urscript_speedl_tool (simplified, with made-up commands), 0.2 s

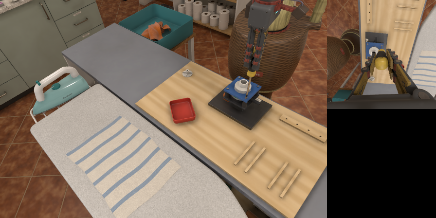R 225 456 573, 1 100 0, -62 1 -79, 31. Camera 747, -9 75 66, 99 12 0

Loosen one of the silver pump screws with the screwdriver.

speedl(in_tool([0.002, 0.001, 0.023, 0.00, 0.00, 0.21]), a=5)
rq_move(213)
